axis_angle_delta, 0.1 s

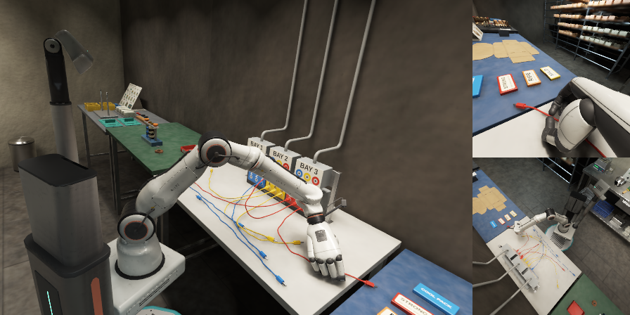R 403 -627 -3, 17 -43 -88, -93 -37 0, 0, tips 26 51 154, 26 76 156, 9 62 105, -14 57 94, -30 55 85. Base. Camera -457 -654 686, 81 47 -35, 52 -85 9

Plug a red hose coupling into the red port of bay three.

position: -0.1 0.1 -0.5; rotation: 0.46 0.86 -0.22 0.4; thumb: -0.2 0.4 0.0; index: 0.0 -0.4 0.0; middle: 0.0 0.0 0.0; ring: 0.0 0.0 0.0; little: 0.0 0.0 -0.1
base: 0.0 0.0 0.0
